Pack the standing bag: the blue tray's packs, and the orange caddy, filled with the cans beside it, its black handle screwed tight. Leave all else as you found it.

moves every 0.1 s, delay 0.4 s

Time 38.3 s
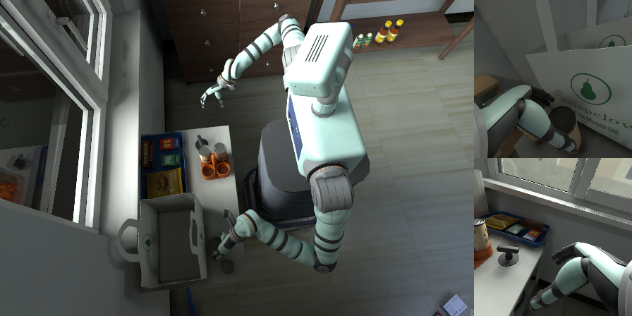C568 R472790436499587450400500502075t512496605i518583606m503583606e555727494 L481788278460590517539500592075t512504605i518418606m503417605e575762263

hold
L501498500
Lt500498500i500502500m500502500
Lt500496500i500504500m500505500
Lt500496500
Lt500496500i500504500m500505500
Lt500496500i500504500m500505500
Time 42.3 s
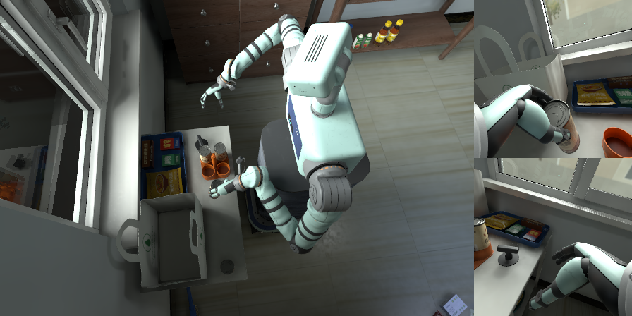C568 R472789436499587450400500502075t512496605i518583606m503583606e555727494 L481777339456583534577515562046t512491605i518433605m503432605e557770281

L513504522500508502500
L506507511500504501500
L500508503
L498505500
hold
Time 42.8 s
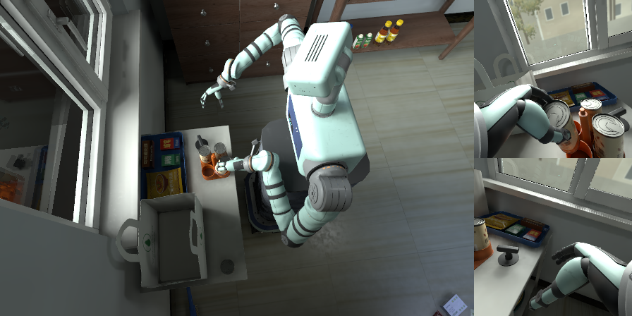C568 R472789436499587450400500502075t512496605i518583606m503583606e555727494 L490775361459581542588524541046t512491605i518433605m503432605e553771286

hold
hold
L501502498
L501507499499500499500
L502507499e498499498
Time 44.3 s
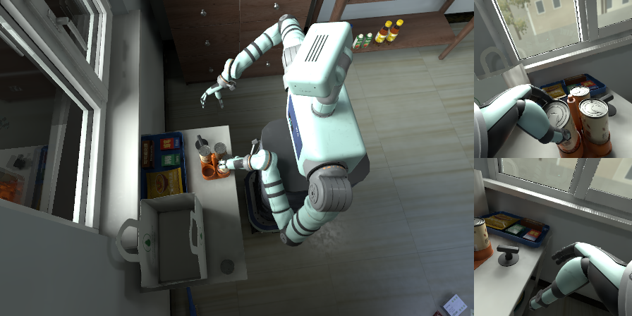C568 R472789436499587450400500502075t512496605i518583606m503583606e555727494 L489782363469586542591514538046t512491605i518433605m503432605e551771289

L499511499500500499500
L501509499
L501505499
L501502499
hold
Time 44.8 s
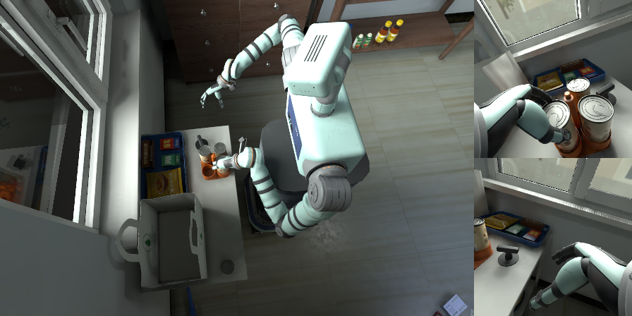C568 R472789436499587450400500502075t512496605i518583606m503583606e555727494 L484788364485591539593499538046t512491605i518433605m503432605e548771293

hold
hold
Lt501483498i499511499m501507499
Lt501500500i500501500m500501500
Lt500501500i500499500m500499500
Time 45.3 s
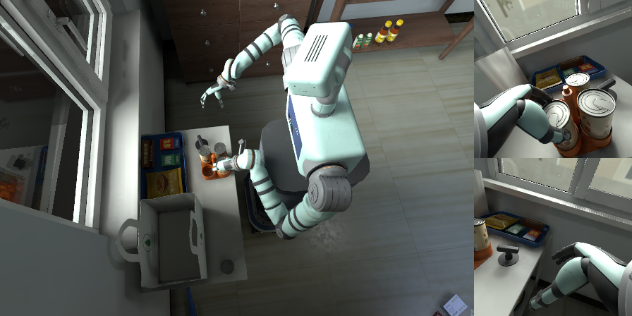C568 R472789436499587450400500502075t512496605i518583606m503583606e555727494 L484790364485590540593499538046t512491605i518433605m503432606e548771292

Lt500501500i500498500m500498500
Lt500501500i500498500m500498500
Lt500502500i500497500m500497500
L501499499t500507500i500492500m500492500
Lt500511500i500487500m500488500
hold
Lt500504499
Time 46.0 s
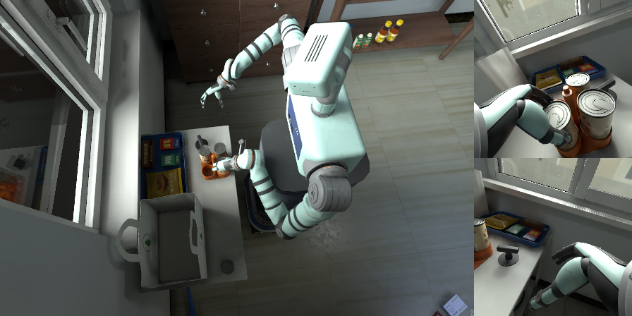C568 R472789436499587450400500502075t512496605i518583606m503583606e555727494 L484790364485590540593499538052t512495605i518430606m503429606e548771292

hold
hold
L501493498
L502483496
L503478492e500499500
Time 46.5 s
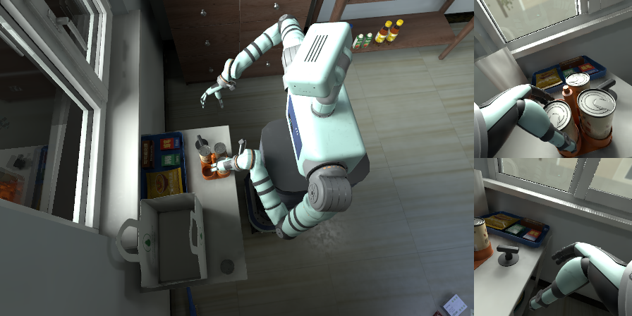C568 R472789436499587450400500502075t512496605i518583606m503583606e555727494 L484790364485590540593499538074t512504604i518417606m503418606e548771292

L502479486
L501488476500501501500
L500500464500502501500
L499510455500503500500e508486450
L498515451500503500500e509479444
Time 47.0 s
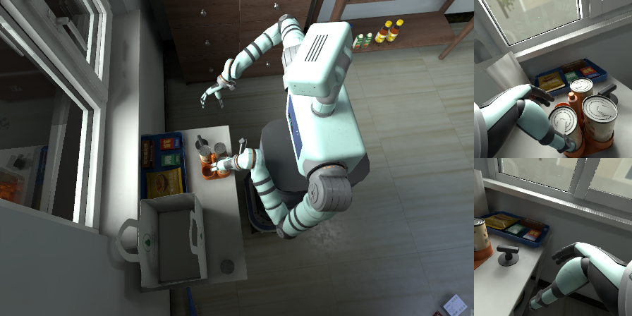C568 R472789436499587450400500502075t512496605i518583606m503583606e555727494 L485783360485590540593499537074t512504604i518417606m503418606e549771291

L499516449500503500500m501500500e513475445
L500516449500503500500e516471449
L501514448500503500500e517467453
L502510447500503500500e517463456
L504504446501503501500e518459460
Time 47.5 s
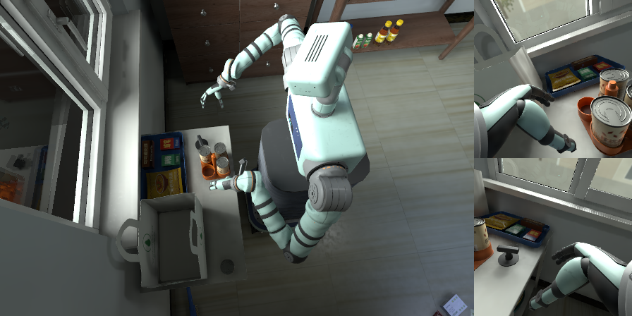C568 R472789436499587450400500502075t512496605i518583606m503583606e555727494 L484788336486590541595500532074t512504604i518417606m503418606e554762265

L506496447501502501500e517454463
L507490448500502500500
L508485449500502500500
L508482450
L508480451500501500500
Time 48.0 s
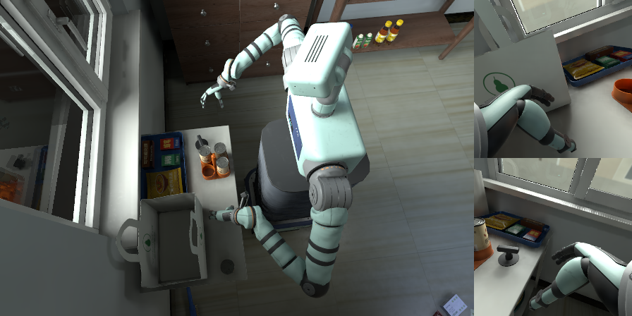C568 R472789436499587450400500502075t512496605i518583606m503583606e555727494 L486792304488590542596500527074t512504604i518417606m504418606e564740242

L508479451
L507480450
L507481452
L507482454
L505485460
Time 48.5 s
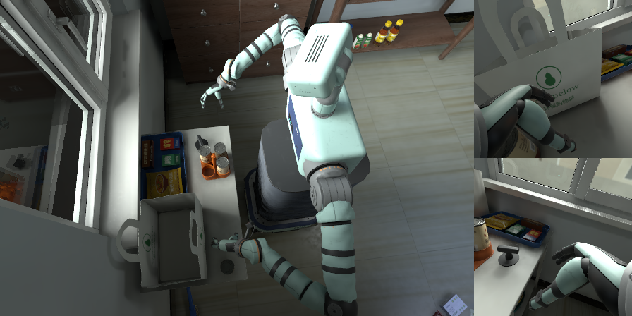C568 R472789436499587450400500502075t512496605i518583606m503583606e555727494 L490783279489590542597500525074t512504604i518417606m504418606e572709230

L504488468
L503495479
L502505493
L500508501
hold
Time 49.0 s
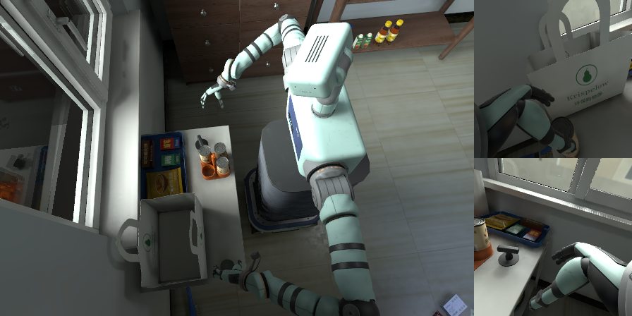C568 R472789436499587450400500502075t512496605i518583606m503583606e555727494 L492775256489590542597500525074t512504604i518417606m504418606e572686231

hold
hold
hold
hold
L501498501
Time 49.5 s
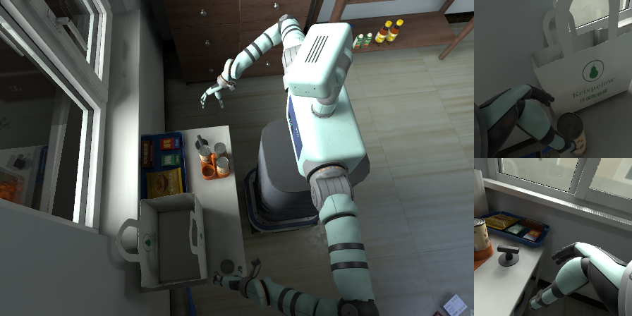C568 R472789436499587450400500502075t512496605i518583606m503583606e555727494 L492777254489590542597500525074t512504604i518417606m504418606e572688230

hold
L501499501
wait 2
L501505502
L500513503
L499518503
L499520504
L499519505
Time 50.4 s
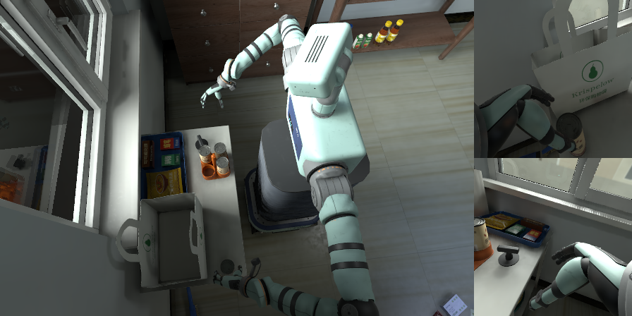C568 R472789436499587450400500502075t512496605i518583606m503583606e555727494 L492777255489590542597500525074t512504604i518417606m504418606e572689230

L500516504
L500511503
L500507502
L501503502
L501500501
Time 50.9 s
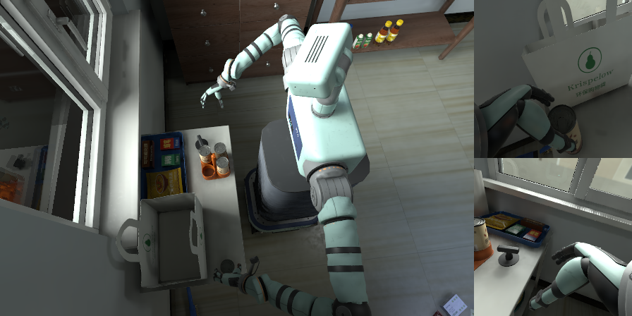C568 R472789436499587450400500502075t512496605i518583606m503583606e555727494 L492788257489590543597500525074t512504604i518417606m504418606e571701229

hold
hold
Lt500495501i500502500m500502500
Lt500493501i500504500m500504500
hold
